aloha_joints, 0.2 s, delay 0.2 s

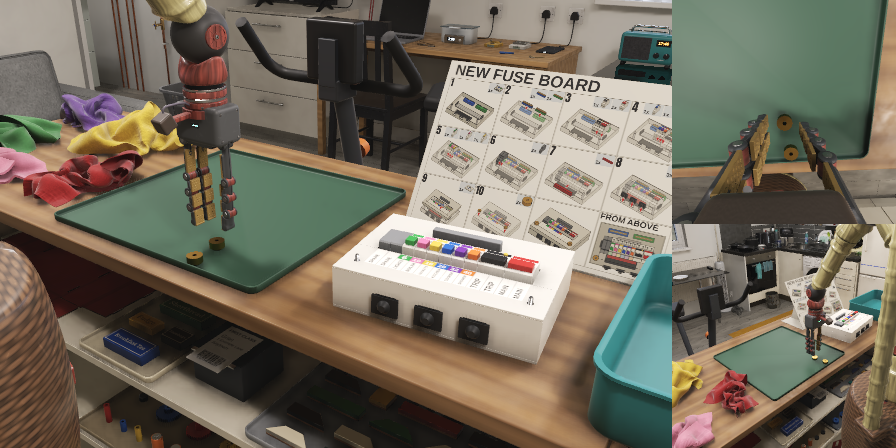R joints -5 1 39 106 0 34 -10, 475 43 66, -1 0 -100, 26 -97 0, 42. Torso joints 248. Base. Camera 24 -811 480, 58 70 -42, 77 -63 0
[-0.096, 0.023, 0.679, 1.854, -0.003, 0.589, -0.167, 0.32, 0.248, 0.000, 0.000, 0.000]

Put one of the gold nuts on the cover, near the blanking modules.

[-0.095, 0.077, 0.719, 1.837, -0.005, 0.516, -0.165, 0.09, 0.248, 0.000, 0.000, 0.000]
